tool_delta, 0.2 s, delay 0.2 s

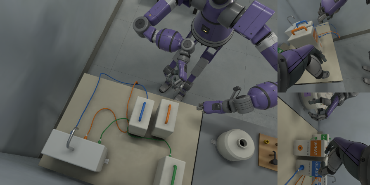R 211 853 429, -69 62 -38, 38 -14 -91, 19, tips 16 23 106, 17 71 108, 6 44 74, -10 41 66. L 422 922 332, 10 97 20, 99 -10 1, 35, tips 15 -22 124, 24 -71 126, 6 -72 125, -10 -40 66. Base. Camera 1840, 5 91 41, 100 -5 0

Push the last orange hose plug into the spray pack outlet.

R529424551505504499499t500500500i501496500m500500500r500500500 L504441452509474509485t501486497i499507499m500508499r500500498 B500500500
